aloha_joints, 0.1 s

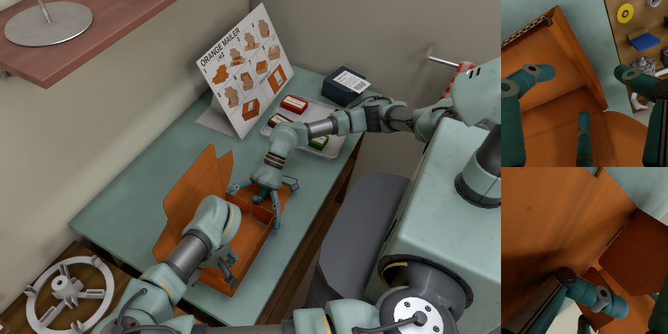R joints 39 41 -60 96 -104 63 102, 446 -76 -1, 1 75 -66, -6 66 75, 142, tips 0 36 93, 88 47 136, -97 55 128. L joints 88 38 -106 123 -142 93 157, 442 158 90, 22 3 -98, -9 100 1, 78, tips 0 47 147, 41 -23 147, -40 -24 147. Torso joints 407. Base. Camera 137 451 933, 33 -55 -76, -86 -51 -1
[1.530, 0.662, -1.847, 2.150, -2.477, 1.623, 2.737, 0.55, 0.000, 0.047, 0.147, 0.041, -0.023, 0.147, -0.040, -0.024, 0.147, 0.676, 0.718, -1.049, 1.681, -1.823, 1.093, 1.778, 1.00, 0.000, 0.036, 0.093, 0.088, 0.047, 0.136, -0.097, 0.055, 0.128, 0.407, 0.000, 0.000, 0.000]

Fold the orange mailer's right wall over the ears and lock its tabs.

[1.561, 0.600, -1.783, 1.996, -2.184, 1.616, 2.537, 0.55, 0.000, 0.048, 0.147, 0.041, -0.023, 0.147, -0.040, -0.023, 0.147, 0.652, 0.702, -1.042, 1.628, -1.771, 1.088, 1.704, 0.94, 0.000, 0.030, 0.102, 0.088, 0.048, 0.137, -0.097, 0.055, 0.128, 0.406, 0.000, 0.000, 0.000]
